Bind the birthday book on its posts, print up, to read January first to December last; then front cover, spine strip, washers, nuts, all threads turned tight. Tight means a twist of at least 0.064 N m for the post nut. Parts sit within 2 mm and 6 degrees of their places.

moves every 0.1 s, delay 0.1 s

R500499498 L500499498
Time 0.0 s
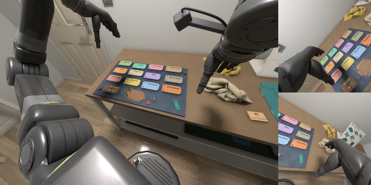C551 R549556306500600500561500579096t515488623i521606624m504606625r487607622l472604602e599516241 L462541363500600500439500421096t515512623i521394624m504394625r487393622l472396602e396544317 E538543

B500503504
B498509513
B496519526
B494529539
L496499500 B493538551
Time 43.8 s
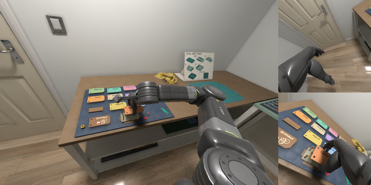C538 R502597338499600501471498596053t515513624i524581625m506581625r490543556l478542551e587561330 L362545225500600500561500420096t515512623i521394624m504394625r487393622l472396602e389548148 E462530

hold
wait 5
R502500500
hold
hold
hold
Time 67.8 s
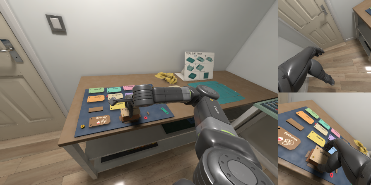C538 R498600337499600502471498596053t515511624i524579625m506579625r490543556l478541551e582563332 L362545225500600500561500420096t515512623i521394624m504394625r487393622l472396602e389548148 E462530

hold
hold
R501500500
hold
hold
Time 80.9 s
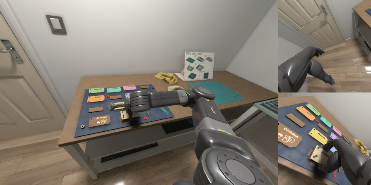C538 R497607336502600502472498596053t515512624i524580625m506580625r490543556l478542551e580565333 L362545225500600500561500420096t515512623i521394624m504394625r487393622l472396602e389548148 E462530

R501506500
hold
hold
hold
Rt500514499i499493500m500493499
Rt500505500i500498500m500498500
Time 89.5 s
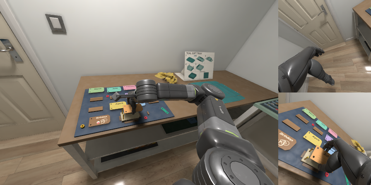C538 R502596338499600502471498596053t515512624i524580625m506580625r490543556l478542551e586560331 L362544225500600500561500420096t515512623i521394624m504394625r487393622l472396602e389548149 E462530

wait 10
R501500500
hold
hold
hold
R496500498
R491500497
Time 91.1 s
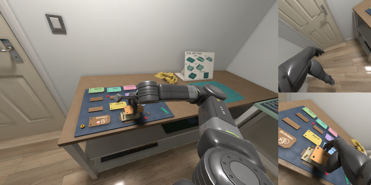C538 R502596338500600502471498596053t515512624i524580625m506580625r490543556l478542551e587560330 L362545225500600500561500420096t515512623i521394624m504394625r487393622l472396602e389548149 E462530

R488501496500499500500
R489502497
R494503498
R498504499
R501504500
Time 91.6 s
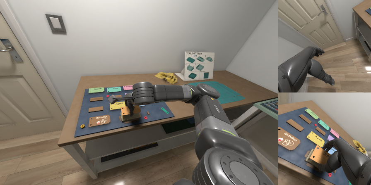C538 R498597337500600502471498596053t515512624i524580625m506580625r490543556l478542551e582561333 L362545225500600500561500420096t515512623i521394624m504394625r487393622l472396602e389548148 E462530

R501504499
hold
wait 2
R501500500
hold
hold
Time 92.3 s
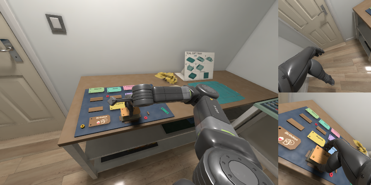C538 R498599336500600502471498596053t515512624i524580625m506580625r490543556l478542551e582562332 L362545225500600500561500420096t515512623i521394624m504394625r487393622l472396602e389548149 E462530

hold
R501501500
R501503500500500499500
R501504500
R500503500
R500502500
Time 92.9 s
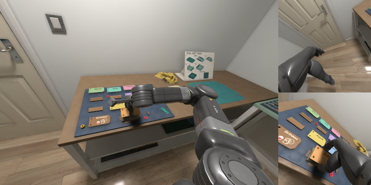C538 R498601336501600502471499596053t515512624i524580625m506580625r490543556l478542551e581562333 L362545225500600500561500420096t515512623i521394624m504394625r487393622l472396602e389548149 E462530

hold
R501500500
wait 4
R501503500
R501506500
R501511500
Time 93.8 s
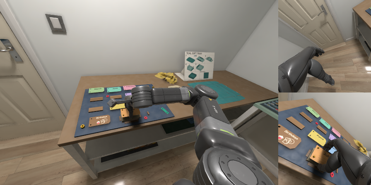C538 R498602337501600502470498596053t515512624i524580625m506580625r490543556l478542551e581563333 L362545225500600500561500420096t515512623i521394624m504394625r487393622l472396602e389548149 E462530

R501512500
R501513499
R501509500
R501505500
hold
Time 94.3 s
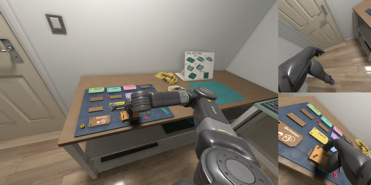C538 R498607336501600502471499596053t515512624i524580625m506580625r490543556l478542551e582565332 L362545225500600500561500420096t515512623i521394624m504394625r487393622l472396602e389548149 E462530

R500500500
hold
hold
Rt501509499i499495499m500495499
Rt501500500i500500501m500499500
Rt500499500i500501500m500501500
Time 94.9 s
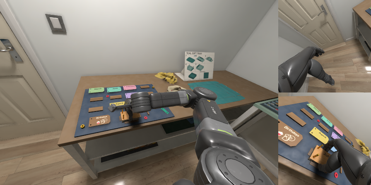C538 R498608337501600502471499596053t515511624i524580625m506580625r490543556l478542551e582565332 L362545225500600500561500420096t515512623i521394624m504394625r487393622l472396602e389548149 E462530

Rt500499500i500502500m500502500
Rt500499500i500502500m500503500
Rt500498500i500503500m500503500
Rt500494500i500507500m500507500r500498504l501498502
Rt500495500r500499504l500499503
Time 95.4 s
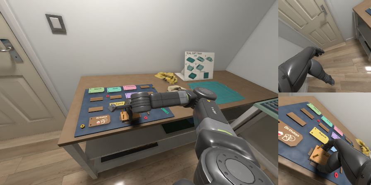C538 R498608337501600502470499596060t515508624i524583626m506583625r490543556l478542551e582565332 L362545225500600500561500420096t515512623i521394624m504394625r487393622l472396602e389548149 E462530

Rt500497500r500498507l501498506
Rl500499504
R501495500r500500504
R501489500r500500502l500500502
R501477501r500500502
